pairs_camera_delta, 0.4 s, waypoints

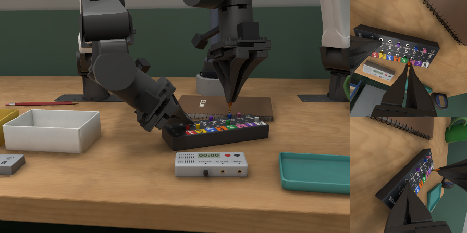R 25 6 734, 79 55 28, 60 -78 -18, 0. L 99 -36 730, 8 100 2, 95 -8 29, 5. Camera 263, -2 -95 -30

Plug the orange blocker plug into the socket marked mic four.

R: position x=+0 y=+0 z=+0 rotation rx=+0.0 ry=+0.0 rz=+0.0 | L: position x=-28 y=+8 z=-20 rotation rx=-0.4 ry=+0.1 rz=+0.5 grip=-5
